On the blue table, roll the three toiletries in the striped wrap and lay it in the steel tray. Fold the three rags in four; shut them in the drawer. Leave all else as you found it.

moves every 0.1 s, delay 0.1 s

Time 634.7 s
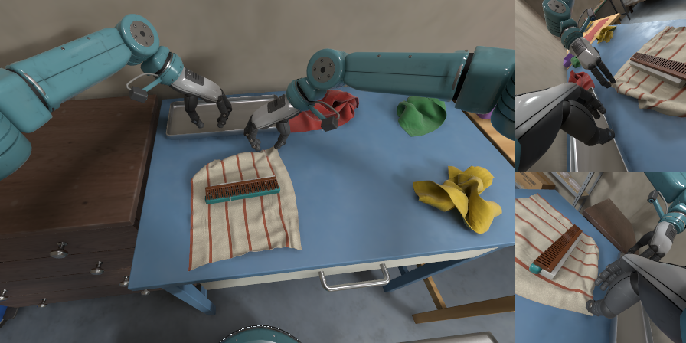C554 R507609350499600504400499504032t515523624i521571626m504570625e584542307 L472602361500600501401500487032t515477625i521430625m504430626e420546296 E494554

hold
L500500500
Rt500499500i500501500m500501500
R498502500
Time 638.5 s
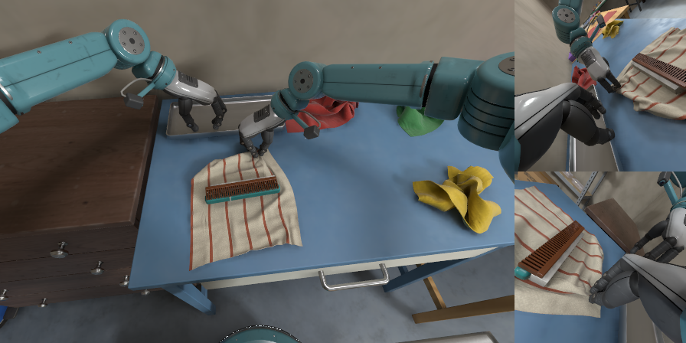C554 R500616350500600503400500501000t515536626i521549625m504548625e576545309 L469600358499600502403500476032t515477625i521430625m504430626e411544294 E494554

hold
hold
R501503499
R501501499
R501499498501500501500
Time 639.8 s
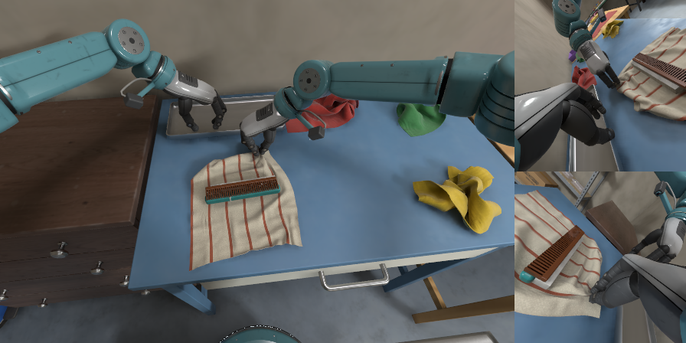C554 R500613348498600506400498501000t515537626i520549625m505548625e580543308 L469600358499600502403500476032t515477625i521430625m504430626e411544293 E494554

R500498498502500501500
R500495497504500501500
R502491495506499500500
R502489494508499501500
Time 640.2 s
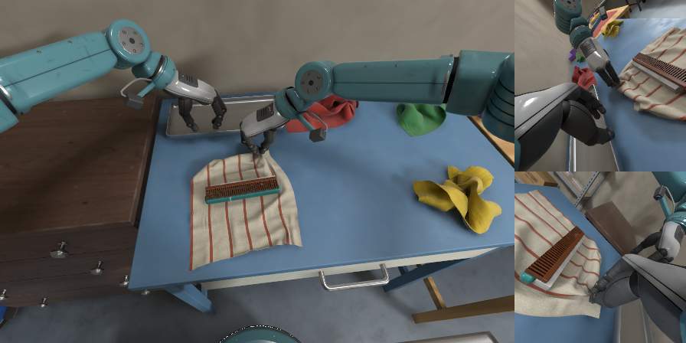C554 R500611347497599510400497501000t515537626i520549625m505548625e582542308 L469600358499600502403500476032t515477625i521430625m504430626e411544293 E494554

R502488493509500501500
R502488492508500501500e509480497
R502489491509500501500
R503490490510500501500
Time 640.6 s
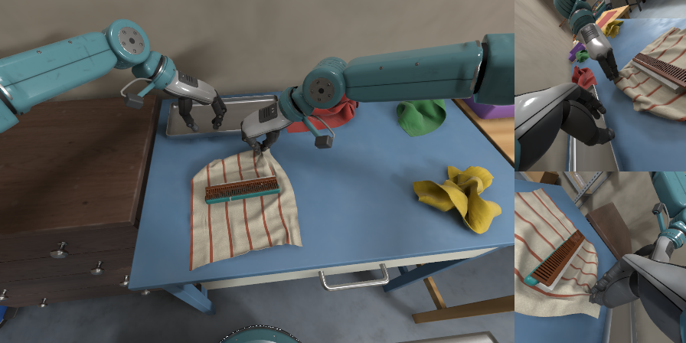C554 R501606345496597523400496500000t515537626i520549625m505548625e586535306 L469601358499600502403500476032t515477625i521430625m504430626e411544293 E494554

R503491489510500501500
R503492488510500501500
R502493487510500501500
R502493488510500501500
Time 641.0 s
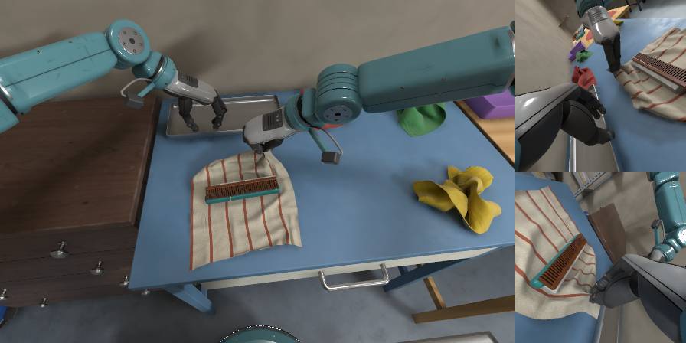C554 R503602341495593537400495499000t515537626i520549625m505548625e590527304 L469601358499600502403500476032t515477625i521430625m504430626e411544293 E494554

R503494488511500501500
R503495487511500501500
R503497486511500502500
R502498486511500501500
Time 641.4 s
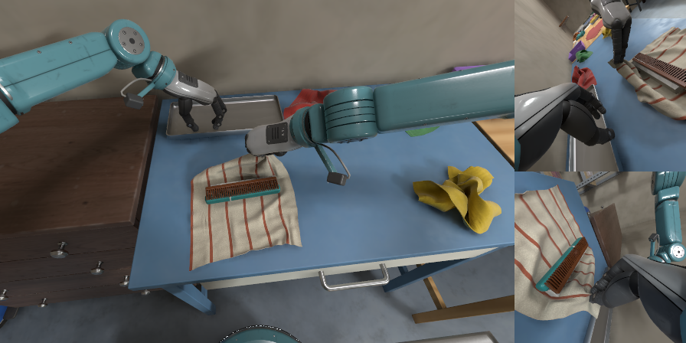C554 R503599335493586551400493498000t515537626i520549625m505548625e597534301 L469601358499600502403500476032t515477625i521430625m504430626e411544293 E494554

R503499486510500501500
R502498487510500501500
R502499489508499501500
R502499492506500501500
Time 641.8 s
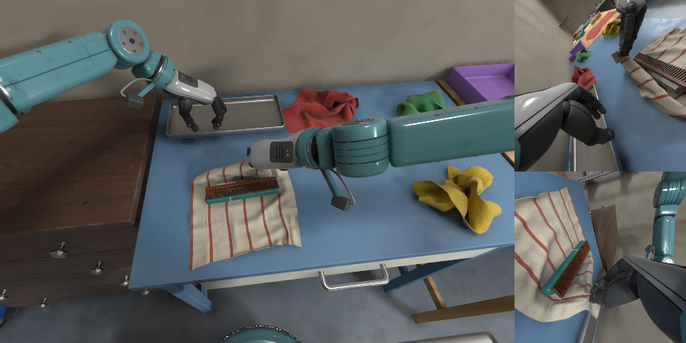C554 R504598330492577563400492497000t515537626i520549625m505548625e602542298 L469601358499600502403500476032t515477625i521430625m504430626e411544293 E494554

R501500496504500500500
R500500498
hold
hold
hold
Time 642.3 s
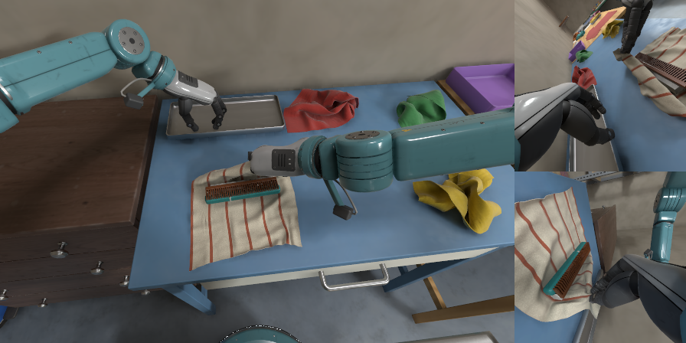C554 R505598329491574567400492496000t515537626i520549625m505548625e603545297 L469601358499600502403500476032t515477625i521430625m504430626e411544293 E494554

R500501498
R501501495
R502502492501500501500
R502503490502500501500
